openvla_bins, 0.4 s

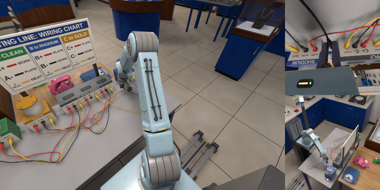R -151 -63 919, -21 53 82, -65 55 -52, 11. Base. Camera 713, 0 -69 -73

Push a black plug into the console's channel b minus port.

73 162 96 128 142 142 0 128 128 128
